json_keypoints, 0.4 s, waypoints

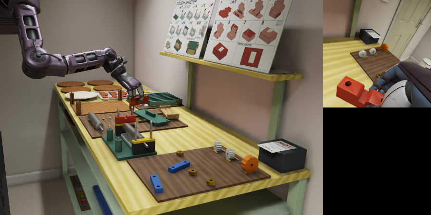R 265 -554 195, 34 -4 -94, -13 -99 0, 18, tips 12 23 105, 20 53 106, 4 54 105, -8 36 47, -18 35 42. Base. Camera -731 -1241 486, 84 48 -26, 51 -86 3
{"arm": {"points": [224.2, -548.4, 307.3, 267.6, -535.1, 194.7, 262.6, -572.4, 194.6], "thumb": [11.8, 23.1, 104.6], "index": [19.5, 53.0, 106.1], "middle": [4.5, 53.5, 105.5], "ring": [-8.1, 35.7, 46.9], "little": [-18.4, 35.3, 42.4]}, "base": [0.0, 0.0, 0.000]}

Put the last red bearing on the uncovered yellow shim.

{"arm": {"points": [123.6, -611.2, 287.0, 163.9, -624.9, 174.3, 150.7, -643.7, 174.2], "thumb": [13.4, 40.2, 99.6], "index": [18.2, 42.6, 102.9], "middle": [4.4, 45.4, 102.4], "ring": [-8.2, 34.9, 47.4], "little": [-18.1, 35.4, 42.4]}}
